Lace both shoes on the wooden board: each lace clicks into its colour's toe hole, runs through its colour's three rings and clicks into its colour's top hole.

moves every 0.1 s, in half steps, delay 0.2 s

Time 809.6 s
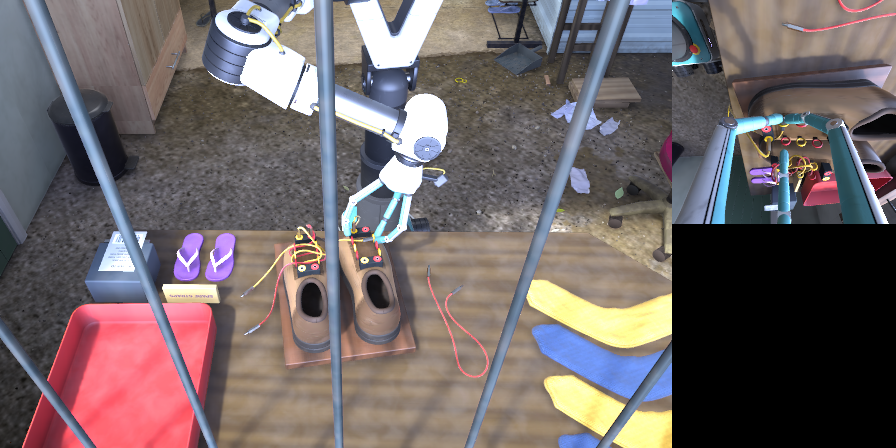C546 R518729465471595489457477412038t500492699i506504699m448530700e458623478

R504498501i493495499
R508496501499502502500
R511496500500504504500
R515498499501508509500
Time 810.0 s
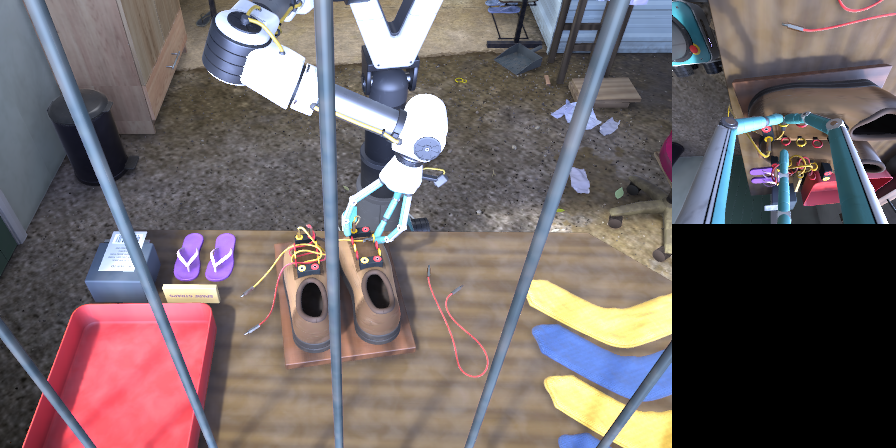C546 R518729465471595489457477413037t500492700i505504700m448530700e458623477

R514498501500508511500
hold
R506498502500502504500
hold
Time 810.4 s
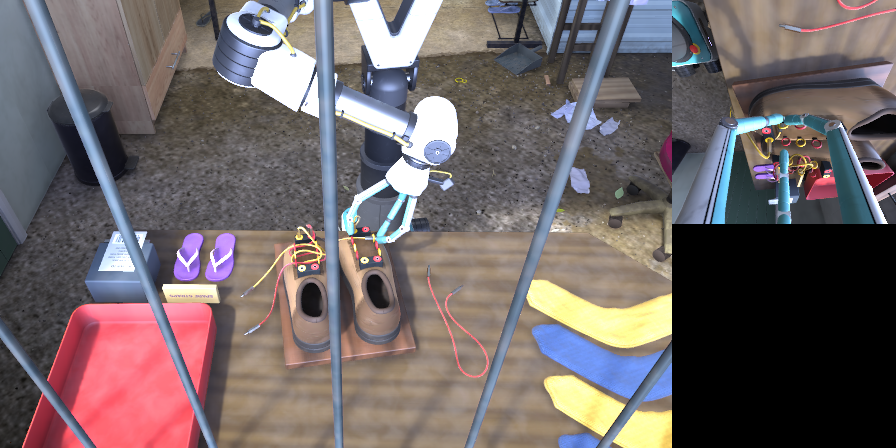C546 R520729465466594491455475414037t500492700i504504700m448530700e464624476

hold
hold
Rt500491500i509505500
Rt500490499i509505499
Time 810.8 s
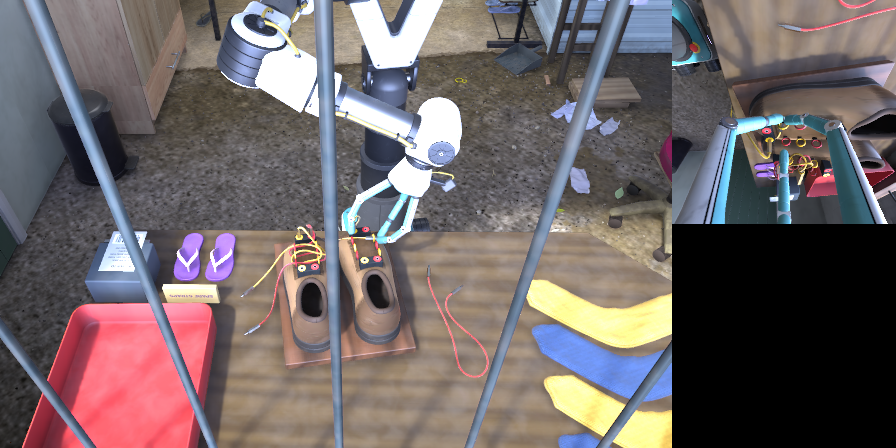C546 R520729465465593491455475414037t500492700i504504700m448530700e464624476

Rt500491499i508505498
Rt500497500i505503500
Rt500502501i502500501
hold
